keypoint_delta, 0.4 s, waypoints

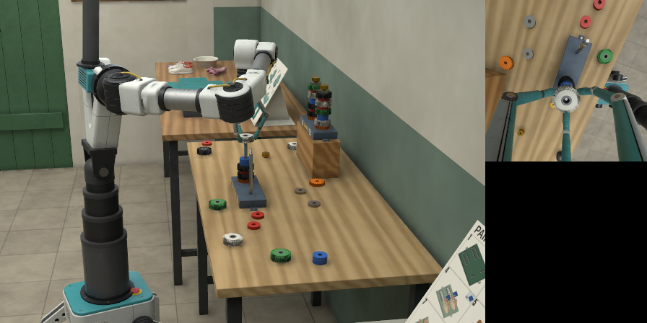R 11 725 2228, 0 100 0, -100 0 5, 50, tips 0 -31 198, 28 16 199, -27 16 199. Base. Camera 917, 0 34 94, 100 0 0

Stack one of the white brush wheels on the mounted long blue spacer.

R500551500485501501514501499t500516497i475486492m525486492 B500500500
